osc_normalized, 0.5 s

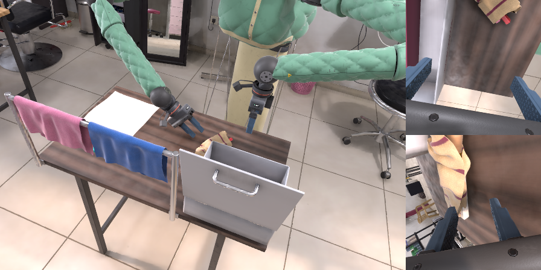R 576 90 803, -23 76 -61, 18 -58 -79, 45. L 536 303 972, 0 0 -100, -96 -28 0, 110. Camera 1330 587 1653, -62 -38 -69, -60 80 10

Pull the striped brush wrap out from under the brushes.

[0.002, 0.064, -0.017, 0.042, 0.008, -0.369, 0.18, 0.000, 0.000, 0.000, 0.000, 0.000, 0.000, -1.00]
